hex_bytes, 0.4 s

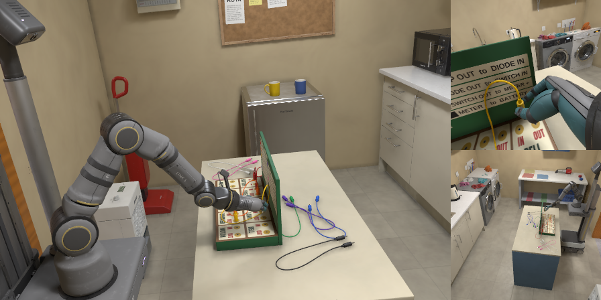R 59 627 1068, 40 58 71, 85 6 -52, 2, tips 13 28 104, 13 48 105, 5 37 53. Base. Camera 756, -3 37 93, 100 9 0

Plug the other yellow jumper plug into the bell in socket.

72A7F9923746772860FFF80B7F27FE80780B80180180D7E9800800800
